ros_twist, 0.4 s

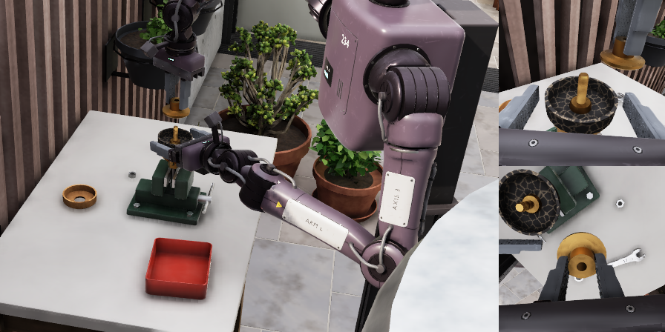R 411 -229 1027, 0 0 -100, 64 -77 0, 30. L 424 -142 975, 49 -85 -18, -87 -50 0, 98. Base. Camera 662 1371 1839, -22 -83 -51, -97 21 9

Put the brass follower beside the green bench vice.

right_twist: {linear: {x: -0.007, y: -0.062, z: -0.109}, angular: {x: 0.00, y: 0.00, z: 0.00}}
right_gripper: {position: 0.000}
left_twist: {linear: {x: -0.041, y: 0.075, z: 0.014}, angular: {x: 0.00, y: 0.00, z: 0.00}}
left_gripper: {position: 0.098}
cmd_vel: {linear: {x: 0.000, y: 0.000}, angular: {z: 0.000}}
